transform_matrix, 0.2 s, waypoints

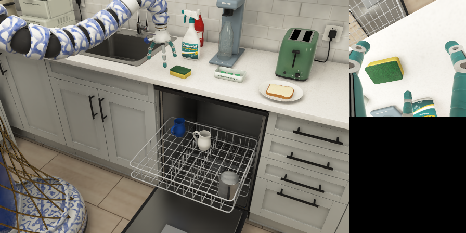R 825 29 484, 2 -2 -100, 18 98 -2, 139, tips 0 -78 148, 67 39 148, -67 39 148. Camera 414 -1365 1106, 27 79 -56, 95 -32 0
matrix: -0.984 0.175 0.024 0.825 0.175 0.984 -0.020 0.029 -0.027 -0.015 -1.000 0.484; gripper: 0.139; thumb: 0.000 -0.078 0.148; index: 0.067 0.039 0.148; middle: -0.067 0.039 0.148

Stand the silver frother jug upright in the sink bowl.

matrix: -0.952 0.303 0.052 0.856 0.301 0.953 -0.039 -0.038 -0.061 -0.022 -0.998 0.490; gripper: 0.117; thumb: 0.000 -0.066 0.151; index: 0.051 0.029 0.152; middle: -0.051 0.029 0.152
